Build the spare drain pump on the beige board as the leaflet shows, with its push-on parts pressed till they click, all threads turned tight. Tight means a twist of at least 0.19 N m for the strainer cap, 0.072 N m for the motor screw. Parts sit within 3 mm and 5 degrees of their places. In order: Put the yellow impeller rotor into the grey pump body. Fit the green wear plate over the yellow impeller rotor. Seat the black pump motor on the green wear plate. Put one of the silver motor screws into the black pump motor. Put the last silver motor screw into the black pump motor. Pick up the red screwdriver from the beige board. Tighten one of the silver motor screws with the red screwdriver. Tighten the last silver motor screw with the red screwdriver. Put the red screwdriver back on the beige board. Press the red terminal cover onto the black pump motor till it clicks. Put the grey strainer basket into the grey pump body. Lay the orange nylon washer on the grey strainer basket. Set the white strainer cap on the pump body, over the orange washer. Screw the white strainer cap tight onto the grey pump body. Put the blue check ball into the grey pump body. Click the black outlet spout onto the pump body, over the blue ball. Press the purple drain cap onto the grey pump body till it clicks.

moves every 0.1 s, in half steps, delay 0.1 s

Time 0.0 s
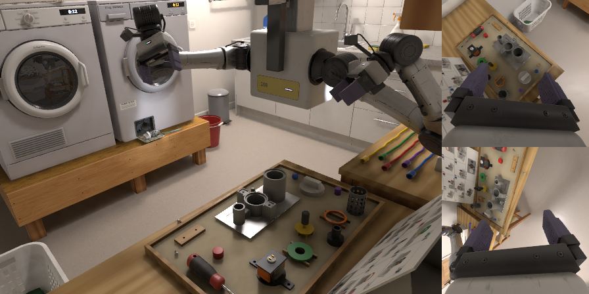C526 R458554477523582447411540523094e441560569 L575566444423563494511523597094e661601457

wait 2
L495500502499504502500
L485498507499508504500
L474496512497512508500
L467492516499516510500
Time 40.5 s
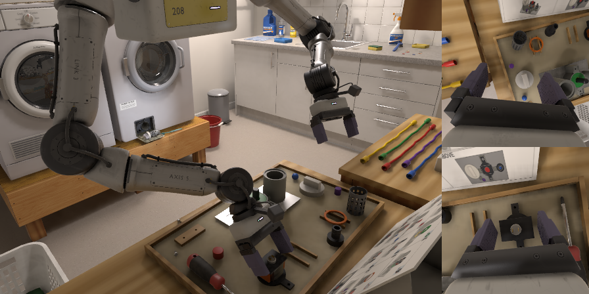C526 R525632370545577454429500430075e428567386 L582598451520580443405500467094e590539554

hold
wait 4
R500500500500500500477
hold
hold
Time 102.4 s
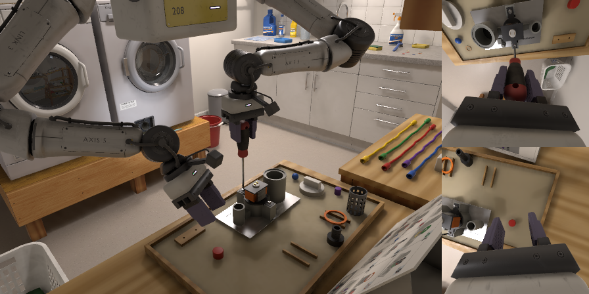C526 R494605380556580478464500407046e391544375 L513587435499600500421500439032e587538470

L502506501501436498500
L502512501498482499500
L498510499498540499500
L498506499500584500500
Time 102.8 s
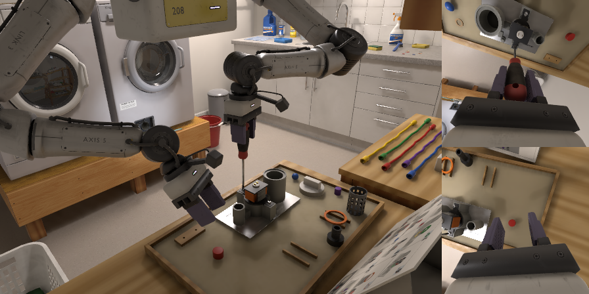C526 R494605380556580478464500407046e391544375 L513588435500600500432500426032e586540472

L496506499500606500500
L496506501500610500500e506454464
L496506501500610500500
L497506503500610500500
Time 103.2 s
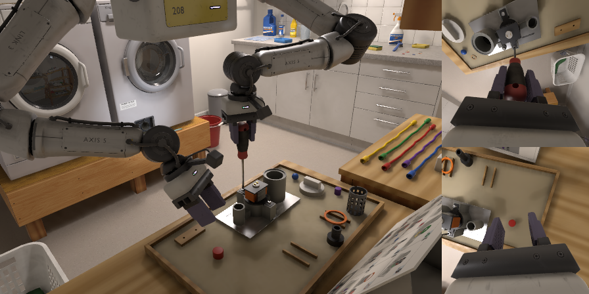C526 R494605380556580478464500407046e391544375 L512588435500600501400500494032e587530464

L497506503500610500500
L497506503498604499500
L499500504500568500500
L501494503500520500500
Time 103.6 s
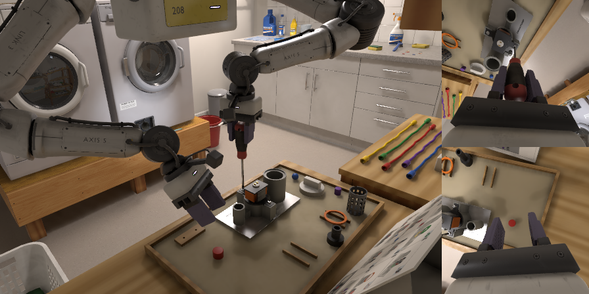C526 R494605380556580478464500407046e391544375 L512588435500600500418500557032e587520458

L502492501500462500500
L501494496500418500500
L503500499500398500500e500554536
L503500499500394500500
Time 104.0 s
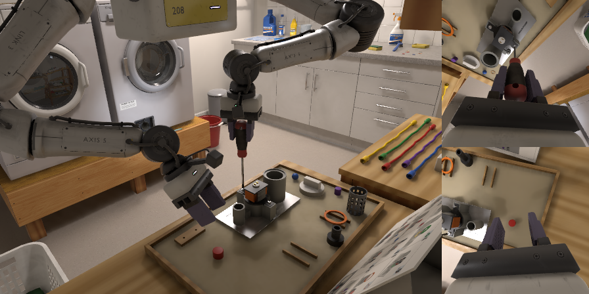C526 R494605380556580478464500407046e391544375 L512587435500600500401500513032e588526462

L504500499500392500500
L504500499501392498500
L504502501501392498500
L502502501498400499500
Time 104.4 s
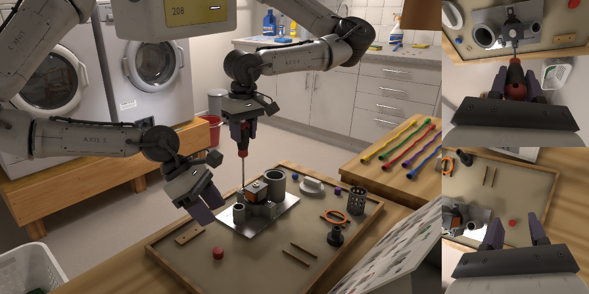C526 R494605380556580478464500407046e391544375 L513587435500600501421500439032e587537470

L502506501498436499500
L500512500500482500500
L498510499500540500500
L498506499500584500500
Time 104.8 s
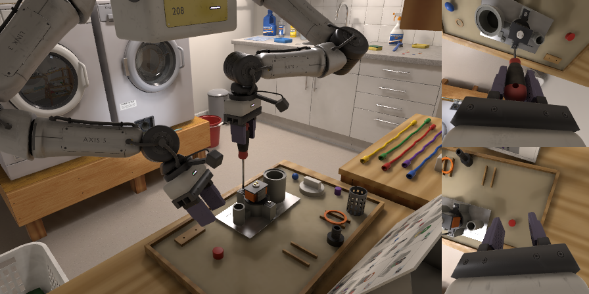C526 R494605380556580478464500407046e391544375 L513588435500600500432500427032e586539472

L496506501500606500500
L496504501500610500500e506454464
L496504501500610500500
L497504503500610500500
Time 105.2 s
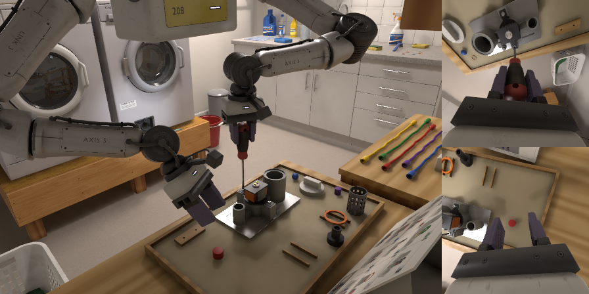C526 R494605380556580478464500407046e391544375 L512588435500600500400500494032e588529464

L497504503500610500500
L497504503500602500500
L499498502500566500500
L499492502500520500500
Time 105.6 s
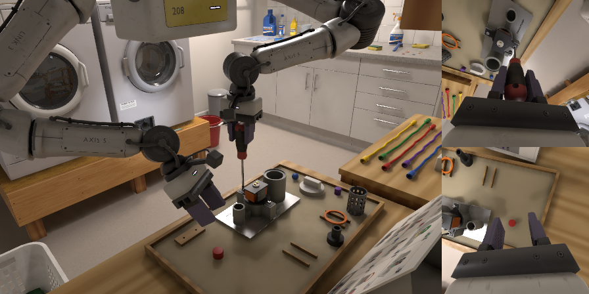C526 R494605380556580478464500407046e391544375 L512588435500600500418500557032e588520457

L500490500500462500500
L503494499500418500500
L503500499500396500500e502552537
L503500499501392498500
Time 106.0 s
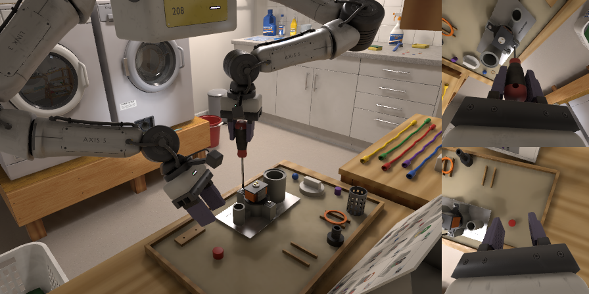C526 R494605380556580478464500407046e391544375 L512587435500600500403500523032e588523460

L503500499501392498500
L504500499498394499500
L504502501500392500500
L504502501500400500500e488554540
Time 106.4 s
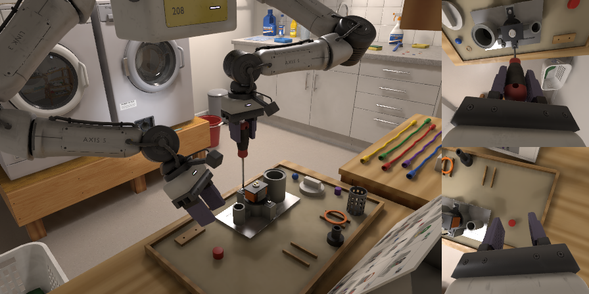C526 R494605380556580478464500407046e391544375 L513587435500600500415500447032e587533467

L502508501500436500500
L499512502500482500500
L498508499500540500500
L496504499500584500500
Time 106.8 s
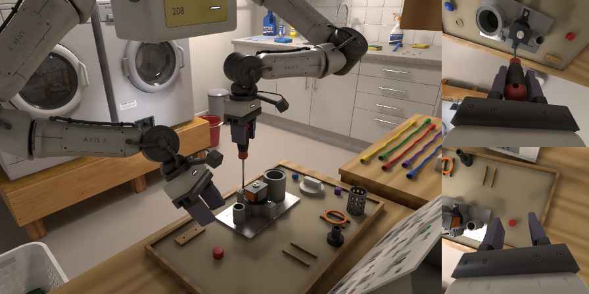C526 R494605380556580478464500407046e391544375 L513588435500600500432500427032e586540472

L496504499500606500500
L496504501500610500500
L497506501500610500500
L497506503500610500500
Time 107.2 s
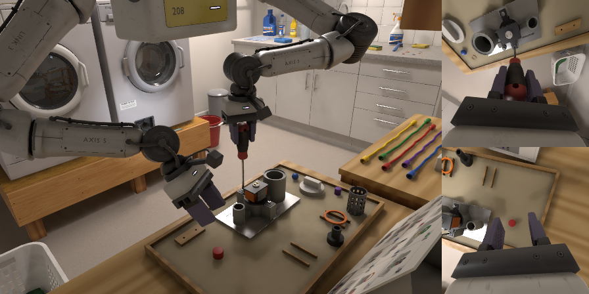C526 R494605380556580478464500407046e391544375 L513588435500600500400500494032e588529464

L497506503500610500500
L497506503500604500500
L499506504500566500500
L499506502500526500500
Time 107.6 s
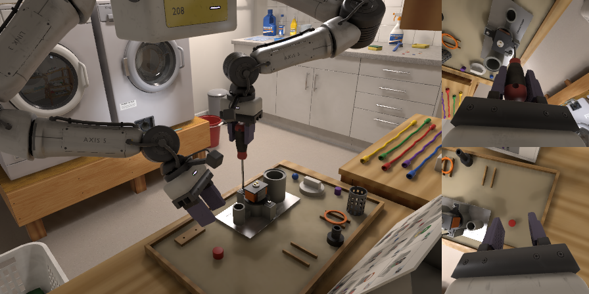C526 R494605380556580478464500407046e391544375 L512588435500600501416500555032e588521458

hold
hold
L499498502
L499490502500494500500
L502490501500458500500
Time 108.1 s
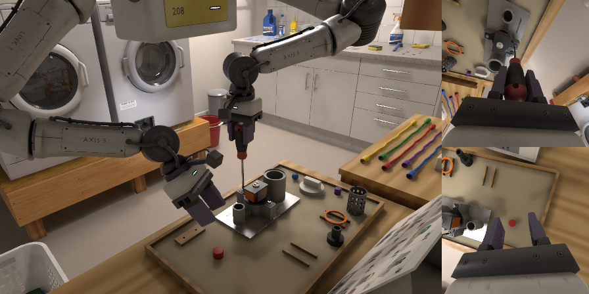C526 R494605380556580478464500407046e391544375 L512588435500600500418500558032e587519456

L503494497500418500500
L503500499500398500500e503554539
L503500499500392500500
L504500499500392500500
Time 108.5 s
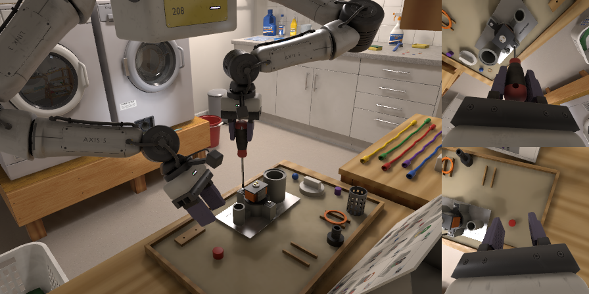C526 R494605380556580478464500407046e391544375 L512587435500600501400500503032e588528464

L504500499498392499500
L502500501501392498500
L502502501501400498500
L502508501500436500500
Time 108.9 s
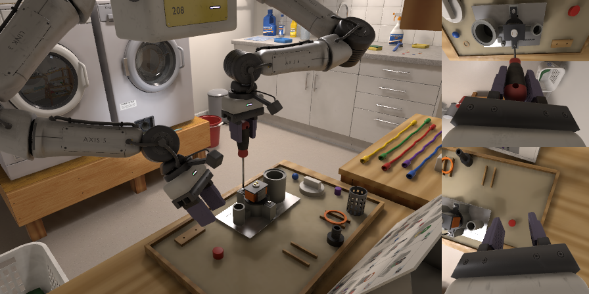C526 R494605380556580478464500407046e391544375 L513587435500600501427500432032e586538471

L502512501500482500500
L498510499500540500500
L496504499500584500500
L496504501500606500500
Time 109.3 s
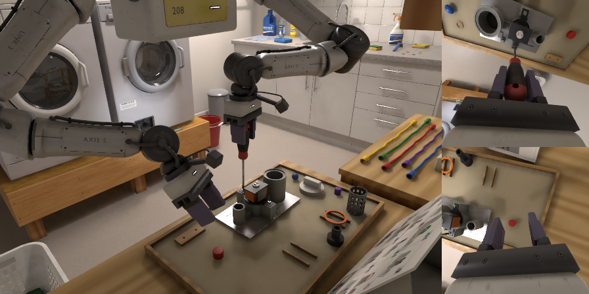C526 R494605380556580478464500407046e391544375 L513588435500600500426500432032e587536469

L496504501500610500500
L496504501500608500500
L497504503500608500500e501456467
L497504503500610500500
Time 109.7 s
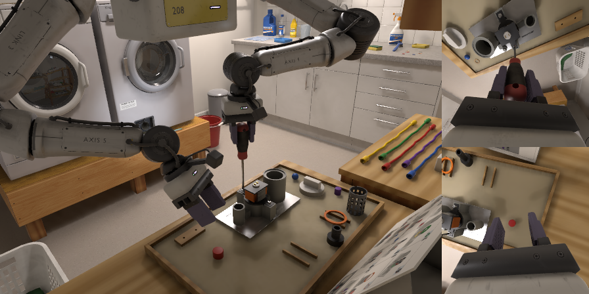C526 R494605380556580478464500407046e391544375 L512588435500600500400500494032e588528463

L497502503500604500500
L499496502500566500500
L499490502500518500500
L500490500500460500500
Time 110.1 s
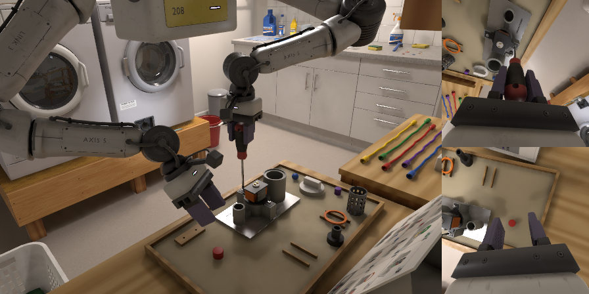C526 R494605380556580478464500407046e391544375 L512588435500600500419500558032e588518456

L503496499500418500500
L503500499500396500500
L503500499500392500500
L503500499500392500500
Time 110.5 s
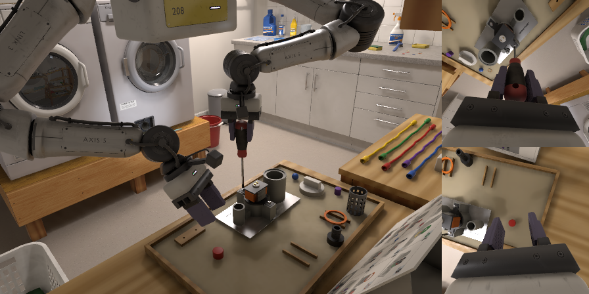C526 R494605380556580478464500407046e391544375 L512587435500600500400500503032e588527463

L504500499500392500500e494556540
L504500499501392498500
L502502501501400498500
L502508501498436499500
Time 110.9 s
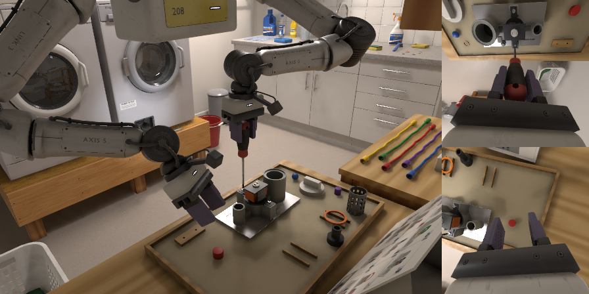C526 R494605380556580478464500407046e391544375 L513587435500600501427500432032e587538471

L502512501498482499500
L498508499500540500500
L496504499500584500500
L496504501500604500500
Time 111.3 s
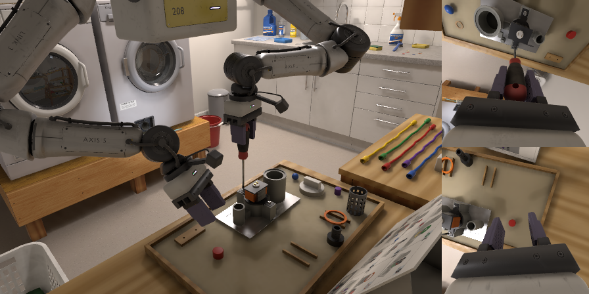C526 R494605380556580478464500407046e391544375 L513588435500600500426500433032e587536469

L496504501500608500500
L496504501500610500500
L497504503500610500500
L497504503500610500500
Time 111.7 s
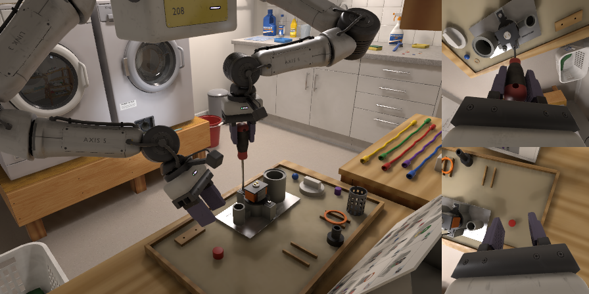C526 R494605380556580478464500407046e391544375 L512588435500600500400500504032e588525461

L497502503500602500500e494456468
L499498504500566500500
L499492502500520500500
L500490500500462500500
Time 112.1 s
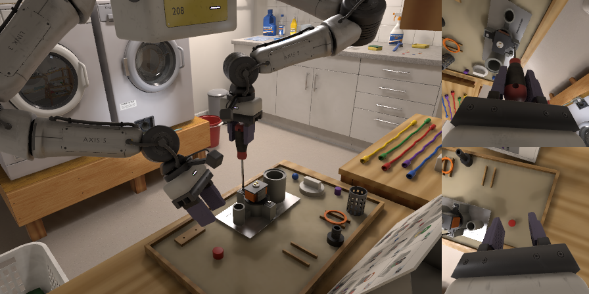C526 R494605380556580478464500407046e391544375 L512588435500600500418500558032e587518456

L503494499500418500500
L503500499500396500500
L503500499500392500500
L503500499500392500500
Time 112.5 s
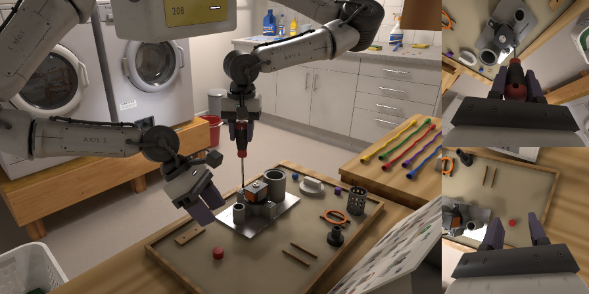C526 R494605380556580478464500407046e391544375 L512587435500600500400500503032e588527463

L504500499500392500500
L504500501501392498500
L502502501501400498500
L502508501500436500500
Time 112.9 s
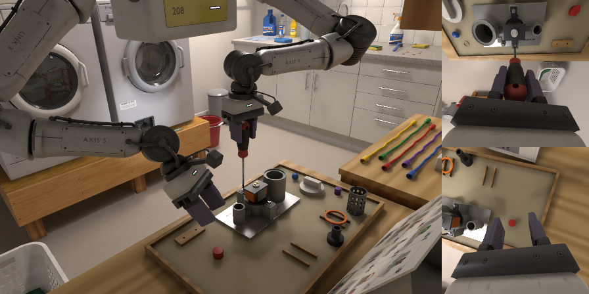C526 R494605380556580478464500407046e391544375 L513587435500600500427500432032e587537470

L502512501500482500500
L498508499500540500500e503490492
L496504499500584500500
L496504501500606500500
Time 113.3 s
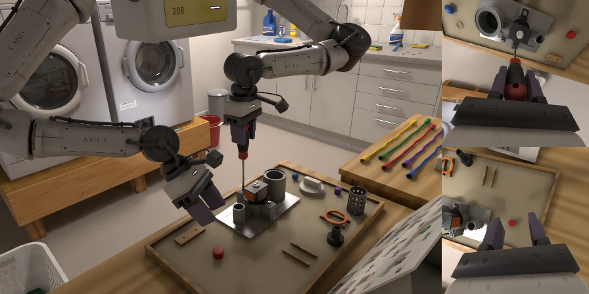C526 R494605380556580478464500407046e391544375 L513588435500600500426500432032e587535469

L496504501500610500500
L495504502500610500500
L497504503500610500500
L497504503500610500500
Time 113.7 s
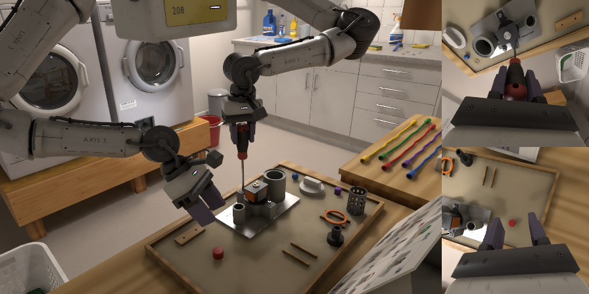C526 R494605380556580478464500407046e391544375 L512588435500600500400500503032e588524461

L497504503500604500500
L499504504500568500500
L499504502
L499504502500506500500
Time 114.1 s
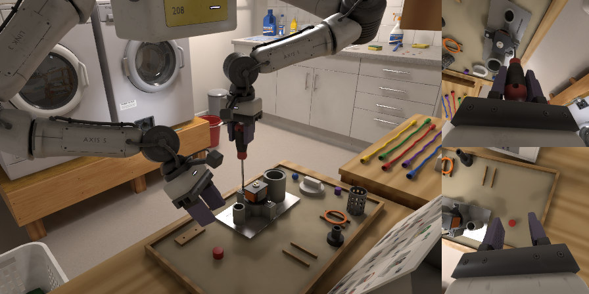C526 R494605380556580478464500407046e391544375 L512588435500600500418500558032e587517456

hold
hold
L500498500
L500492500500494500500
L500490500500458500500
